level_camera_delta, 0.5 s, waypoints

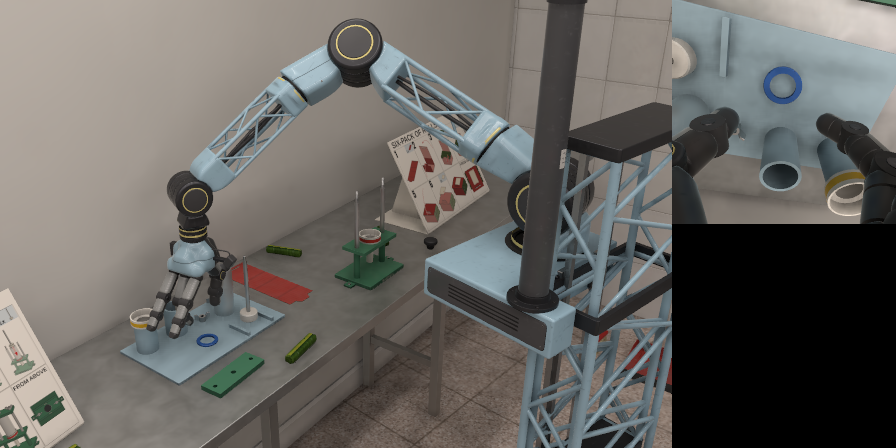R -318 854 1409, -1 100 -1, -47 -2 -88, 71, tips 0 -54 177, 30 125 157, 0 41 178, -30 125 157. Base. Camera 1729, -1 42 91, 100 1 0

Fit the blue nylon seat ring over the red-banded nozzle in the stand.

R506528497500500500481t500510499i500499501m500492499r500500500 B500500500
